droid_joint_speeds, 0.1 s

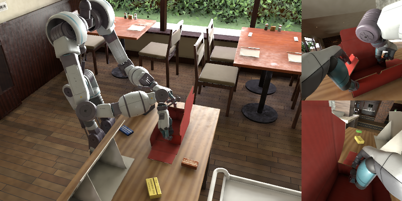R joints 39 29 -36 93 -4 -103 123, 727 -313 46, 37 0 -93, -1 -100 -1, 0, tips 24 50 132, 28 69 134, 9 56 79. L joints 24 17 -43 110 -16 -44 60, 644 -96 103, 46 -42 -78, -86 2 -52, 50, tips 21 -10 153, 21 -106 153, 8 -54 88. Torso joints 549. Base. Camera 1056 -1509 1111, -30 78 -54, 94 35 -1

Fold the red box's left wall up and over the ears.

[0.01, -0.01, -0.01, -0.02, 0.00, 0.01, 0.00, 1.00, 0.000, 0.000, 0.000, 0.000, 0.000, 0.000, 0.000, 0.000, 0.000, 0.41, 0.22, -0.23, -0.07, 0.79, -0.20, -0.27, 0.58, 0.000, 0.000, 0.000, -0.008, -0.009, 0.000, 0.000, 0.000, 0.000, 0.000, 0.000, 0.000, 0.00]
